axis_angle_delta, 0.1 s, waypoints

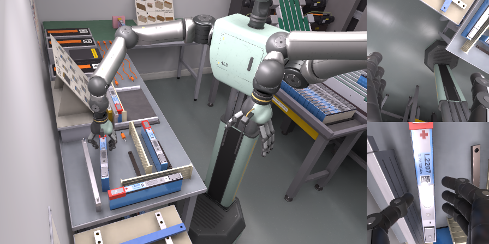R 591 -315 131, -2 1 -100, -84 55 2, 42, tips 0 -31 145, 23 29 147, 0 29 147, -23 29 146. L 423 246 467, 0 0 -100, 0 -100 0, 126, tips 0 76 145, 23 -74 147, 0 -74 147, -23 -74 147. Base. Camera 1116 483 1039, -64 -46 -62, -66 75 12

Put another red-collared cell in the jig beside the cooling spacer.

right position: 0.1 0.0 -2.0; thumb: 0.0 0.0 0.0; index: 0.0 0.0 0.0; middle: 0.0 0.0 0.0; ring: 0.0 0.0 0.0
left position: 0.1 0.0 0.0
base: 0.0 0.0 0.0
